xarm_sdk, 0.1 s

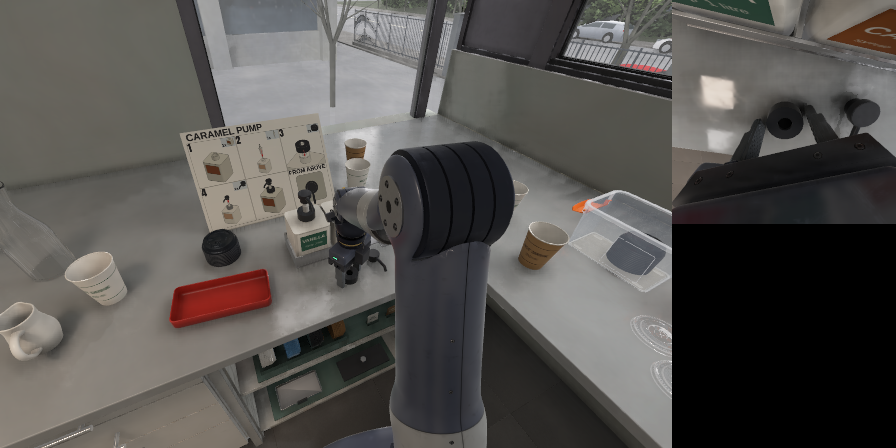R 493 21 15, 0 0 -100, 67 -75 0, 60. Base. Head -10 40. Camera 25 139 590, 75 -13 -64, -17 -98 0
arm.set_servo_cartesian([492.6, 21.4, 15.0, 179.9, 0.0, 41.7])
arm.set_gripper_position(465)
base.move(0.0, 0.0, 0.0)
head.move(-10.0, 40.0)

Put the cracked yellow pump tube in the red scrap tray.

arm.set_servo_cartesian([492.3, 21.0, 21.4, 179.9, 0.0, 41.8])
base.move(0.2, 0.0, 0.0)
